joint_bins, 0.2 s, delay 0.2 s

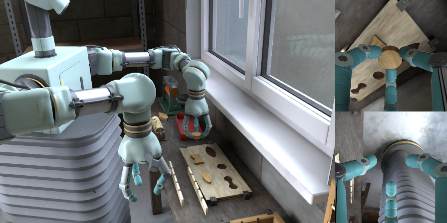R joints 129 60 -124 120 -104 98 19, 404 -318 1001, 0 0 -100, -100 -7 0, 49, tips 0 -33 147, 28 16 147, -28 16 147. L joints 82 41 -85 107 -132 112 128, 477 190 888, -1 0 -100, -15 99 0, 30, tips 0 22 146, 21 -12 146, -20 -12 146. Torso joints 334. Base. Camera 596 -927 1472, -18 90 -40, 98 18 -4

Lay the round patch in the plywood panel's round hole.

128 128 128 128 128 128 128 88 128 128 128 128 128 128 128 128 128 124 106 126 90 127 120 117 28 128 128 128 128 128 128 128 128 128 128 128 128 128
